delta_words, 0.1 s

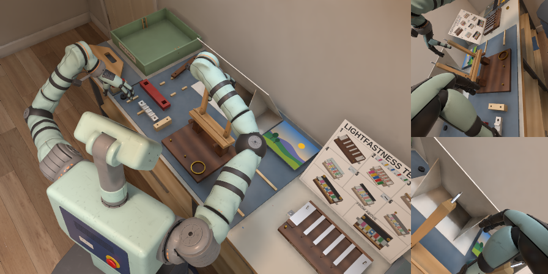R 62 908 850, -5 100 -5, 77 7 64, 81, tips 12 -9 104, 18 86 105, 3 87 105. L -311 929 854, 0 100 6, -99 -1 13, 81, tips 12 9 104, 18 -88 105, 4 -88 105. Base. Camera 1192, 1 81 58, 100 -1 0

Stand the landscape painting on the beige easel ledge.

R right 0t500501500i500500500m500500500 L right 0t500500500i500500500m500500500 B500500500
